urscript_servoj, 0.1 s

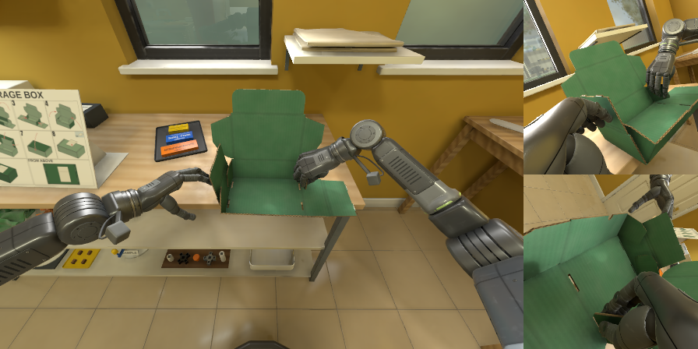R joints 71 36 -51 81 96 -76 -76, 579 -133 838, 31 12 -94, -25 97 5, 0, tips 16 38 124, 22 51 126, 4 50 125, -13 48 121, -27 48 108. L joints 46 72 -48 126 70 -19 22, 473 161 888, 27 -56 -79, -74 40 -54, 83, tips 15 2 124, 21 -95 126, 4 -96 125, -12 -97 122, -27 -95 107. Torso joints 190. Base. Head 0 35. Camera 157 1 1277, 72 0 -69, 0 -100 0
servoj([1.2430, 0.6268, -0.8951, 1.4123, 1.6682, -1.3256, -1.3294]) # right
rq_move(255) # right
set_thumb([0.016, 0.038, 0.124]) # right
set_index([0.022, 0.051, 0.126]) # right
set_middle([0.004, 0.050, 0.125]) # right
set_ring([-0.013, 0.048, 0.121]) # right
set_little([-0.027, 0.048, 0.108]) # right
servoj([0.8094, 1.2652, -0.8312, 2.1924, 1.2275, -0.3298, 0.3905]) # left
rq_move(35) # left
set_thumb([0.015, 0.002, 0.124]) # left
set_index([0.021, -0.095, 0.126]) # left
set_middle([0.004, -0.096, 0.125]) # left
set_ring([-0.012, -0.097, 0.122]) # left
set_little([-0.027, -0.095, 0.107]) # left
set_torso([0.190])
set_base([0.000, 0.000, 0.0000])
set_head([0.0015, 0.6118])

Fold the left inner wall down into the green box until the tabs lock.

servoj([1.2269, 0.6526, -0.9160, 1.4815, 1.6221, -1.2578, -1.2573]) # right
set_thumb([0.017, 0.061, 0.114]) # right
set_index([0.019, 0.033, 0.117]) # right
set_middle([0.004, 0.046, 0.123]) # right
set_ring([-0.011, 0.044, 0.120]) # right
set_little([-0.027, 0.049, 0.109]) # right
servoj([0.6260, 1.1537, -0.6370, 2.2704, 0.8245, -0.4625, 0.7892]) # left
set_index([0.021, -0.096, 0.126]) # left
set_middle([0.004, -0.096, 0.126]) # left
set_little([-0.028, -0.097, 0.106]) # left
set_base([0.000, 0.000, -0.0001])
